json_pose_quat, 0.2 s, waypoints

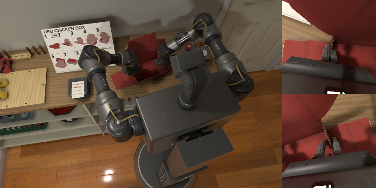R 557 -122 30, 56 -4 -83, -7 -100 1, 24. L 571 89 30, 55 -5 -83, -7 -100 1, 2. Base. Camera -205 249 1226, 43 -13 -90, -33 -94 -3
{"right": {"position": [0.557, -0.122, 0.030], "rotation": [0.013, 0.955, -0.033, 0.294], "gripper": 0.024}, "left": {"position": [0.571, 0.089, 0.030], "rotation": [0.014, 0.957, -0.033, 0.287], "gripper": 0.002}, "base": [0.000, 0.000, 0.000]}

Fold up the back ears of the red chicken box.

{"right": {"position": [0.551, -0.123, 0.031], "rotation": [0.012, 0.951, -0.030, 0.309]}, "left": {"position": [0.572, 0.088, 0.024], "rotation": [0.015, 0.947, -0.035, 0.320], "gripper": 0.000}}
